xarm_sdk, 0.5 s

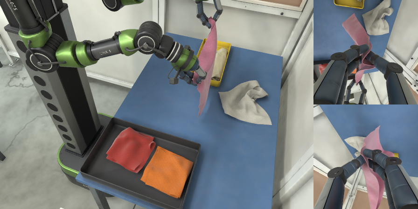R 577 -61 300, 35 34 -87, -93 16 -32, 0, tips 0 -6 146, 12 3 146, -12 4 148. L 557 159 391, 31 -5 -95, 95 5 31, 0, tips 0 5 146, 12 -2 147, -12 -3 147. Base. Camera 687 -691 892, -25 61 -75, 93 38 0
right.set_servo_cartesian([577.5, -61.4, 300.3, -160.0, 22.0, -92.0])
right.set_gripper_position(0)
right.move_thumb(0.0, -5.8, 145.5)
right.move_index(11.5, 2.7, 146.5)
right.move_middle(-11.5, 4.1, 148.1)
left.set_servo_cartesian([556.5, 159.3, 391.3, 162.0, 3.5, 91.7])
left.set_gripper_position(0)
left.move_thumb(0.0, 4.9, 145.8)
left.move_index(11.5, -2.4, 147.0)
left.move_middle(-11.5, -2.9, 147.5)
base.move(0.0, 0.0, 0.0)

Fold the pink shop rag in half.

right.set_servo_cartesian([559.2, -63.2, 341.3, -158.4, 7.8, -90.6])
right.set_gripper_position(2)
right.move_thumb(0.0, 17.4, 131.7)
right.move_index(11.5, -15.0, 136.9)
right.move_middle(-11.5, -17.1, 136.3)
left.set_servo_cartesian([553.7, 176.0, 365.6, 159.2, 3.0, 91.6])
left.move_thumb(0.0, -19.0, 131.4)
left.move_index(11.5, 17.0, 136.4)
left.move_middle(-11.5, 16.7, 137.2)
base.move(0.1, 0.1, 0.0)
